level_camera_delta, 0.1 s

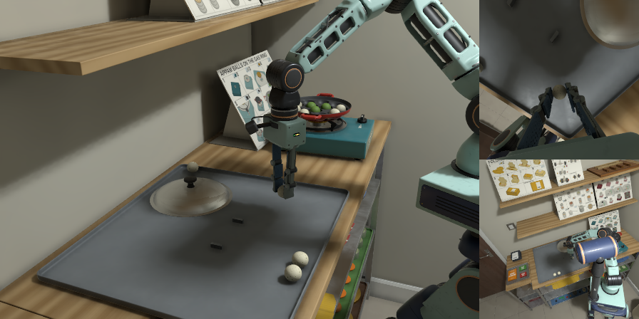R 97 518 1043, 0 100 0, -52 0 85, 32. Base. Camera 595, -1 39 92, 100 2 0

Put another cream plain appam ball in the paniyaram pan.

R507490523500499500499
